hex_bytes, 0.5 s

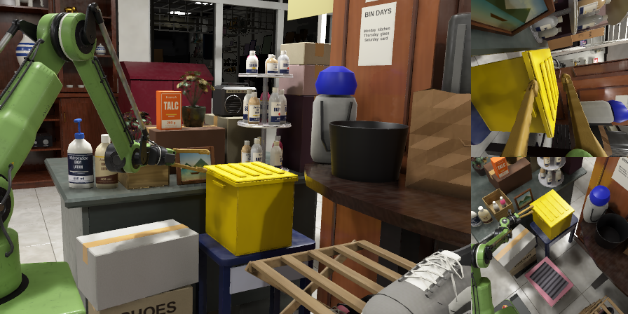R -113 316 1678, 88 17 45, 15 -98 9, 52. Camera 1158, 0 17 98, 100 -2 0

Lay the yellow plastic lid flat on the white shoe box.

7FD668851800800800748
